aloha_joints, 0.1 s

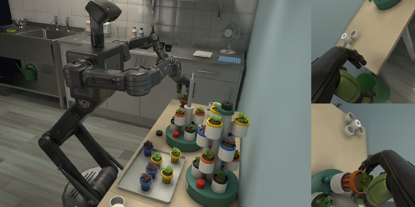R joints 98 14 -92 101 66 -63 30, 473 87 225, 24 -13 -96, 50 86 0, 46, tips 15 14 125, 24 75 126, 7 75 125, -10 43 56, -22 42 51. L joints 106 128 -89 108 113 -82 -50, 205 538 212, 0 0 -100, -86 50 0, 62, tips 15 -9 125, 24 -85 125, 6 -85 125, -10 -40 66, -21 -39 59. Torso joints 382. Base. Camera 649 -1027 734, -26 86 -44, 95 32 6
[1.855, 2.242, -1.554, 1.885, 1.970, -1.430, -0.866, 0.64, 0.015, -0.009, 0.125, 0.024, -0.085, 0.125, 0.006, -0.085, 0.125, -0.010, -0.040, 0.066, -0.021, -0.039, 0.059, 1.706, 0.252, -1.601, 1.767, 1.147, -1.092, 0.521, 0.48, 0.015, 0.014, 0.125, 0.024, 0.075, 0.126, 0.007, 0.075, 0.125, -0.010, 0.043, 0.056, -0.022, 0.042, 0.051, 0.382, 0.000, 0.000, 0.000]

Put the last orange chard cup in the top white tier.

[1.855, 2.242, -1.554, 1.885, 1.970, -1.430, -0.867, 0.64, 0.015, -0.008, 0.125, 0.024, -0.086, 0.125, 0.006, -0.085, 0.125, -0.010, -0.040, 0.066, -0.021, -0.039, 0.059, 1.677, 0.251, -1.617, 1.767, 1.117, -1.079, 0.530, 0.33, 0.017, 0.027, 0.123, 0.023, 0.068, 0.124, 0.007, 0.070, 0.124, -0.010, 0.044, 0.056, -0.021, 0.041, 0.051, 0.382, 0.000, 0.000, 0.000]
